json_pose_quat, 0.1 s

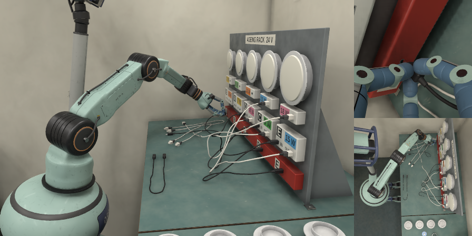R 568 504 868, 79 -5 -62, -61 5 -79, 5, tips 0 -8 142, 11 3 144, -12 3 144. Base. Camera 251 -834 1252, 6 96 -29, 100 -7 -4
{"arm": {"position": [0.568, 0.504, 0.868], "rotation": [0.301, -0.610, 0.661, -0.318], "gripper": 0.005, "thumb": [0.000, -0.008, 0.142], "index": [0.011, 0.003, 0.144], "middle": [-0.012, 0.003, 0.144]}, "base": [0.000, 0.000, 0.000]}

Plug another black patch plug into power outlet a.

{"arm": {"position": [0.567, 0.507, 0.867], "rotation": [0.299, -0.611, 0.660, -0.320], "gripper": 0.000, "thumb": [0.000, 0.000, 0.138], "index": [-0.007, -0.004, 0.134], "middle": [0.007, -0.004, 0.133]}}
